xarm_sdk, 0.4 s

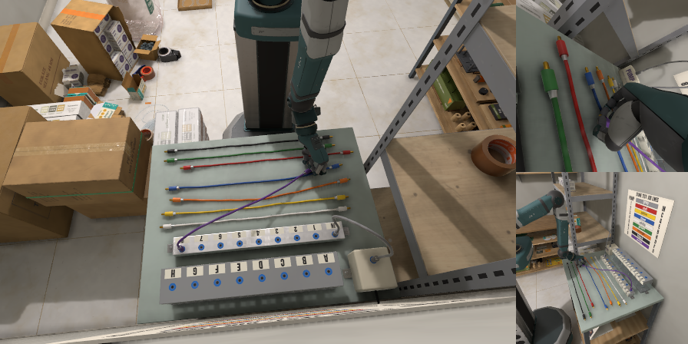R 475 129 -2, 25 -18 -95, 80 59 10, 0, tips 18 41 104, 19 56 106, 6 43 72. Base. Camera 884 -10 827, -44 -3 -90, -1 100 -3
arm.set_servo_cartesian([475.3, 129.4, -2.2, 173.7, 16.8, 124.3])
arm.set_gripper_position(0)
arm.move_thumb(17.9, 40.9, 104.2)
arm.move_index(18.7, 56.4, 106.3)
arm.move_middle(6.4, 43.4, 71.8)
base.move(0.0, 0.0, 0.0)

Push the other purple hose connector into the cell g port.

arm.set_servo_cartesian([474.7, 128.8, -3.0, 173.9, 16.7, 124.5])
arm.move_thumb(18.6, 49.0, 99.7)
arm.move_index(20.7, 46.3, 101.3)
arm.move_middle(6.4, 43.5, 66.9)
